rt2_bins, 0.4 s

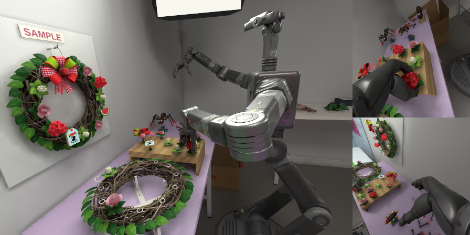R 500 -292 376, -21 43 -88, 90 43 0, 96, tips 15 -12 123, 21 106 124, 4 106 125, -13 107 122, -28 104 102. L 344 189 31, 0 0 -100, -38 92 0, 36, tips 15 -19 124, 23 -71 126, 6 -70 125, -10 -41 61, -21 -40 56. Base. Camera 170 911 404, 31 -91 -27, -95 -30 -7

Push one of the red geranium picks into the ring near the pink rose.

0 128 128 128 128 128 128 0 128 128 128 128 128 128 128 128 128 128 128 128 128 128 128 128 128 145 128 128 128 163 128 129 128 128 127 128 128 128 128 128 128 130 128 128 129 128 128 128
